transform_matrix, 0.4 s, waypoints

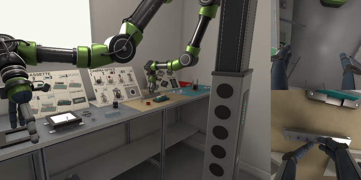R 555 -306 52, 4 5 -100, -11 99 5, 11, tips 0 -15 145, 12 14 146, -12 14 147. L 253 741 165, 0 0 -100, -100 0 0, 126, tips 0 75 145, 12 -74 147, -12 -74 147. Base. Camera -284 863 379, 65 -73 -21, -75 -66 -1
right matrix: -0.993 -0.107 0.043 0.555 -0.105 0.993 0.051 -0.306 -0.049 0.046 -0.998 0.052; gripper: 0.011; thumb: 0.000 -0.015 0.145; index: 0.012 0.014 0.146; middle: -0.012 0.014 0.147
left matrix: 0.000 -1.000 -0.002 0.253 -1.000 0.000 -0.002 0.741 0.002 0.002 -1.000 0.165; gripper: 0.126; thumb: 0.000 0.075 0.145; index: 0.012 -0.074 0.147; middle: -0.012 -0.074 0.147
base: 0.000 0.000 0.000

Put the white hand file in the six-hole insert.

right matrix: -0.993 -0.107 0.045 0.556 -0.105 0.993 0.051 -0.306 -0.050 0.046 -0.998 0.046; gripper: 0.012; middle: -0.012 0.014 0.146
left matrix: 0.000 -1.000 -0.001 0.253 -1.000 0.000 -0.001 0.741 0.001 0.001 -1.000 0.165
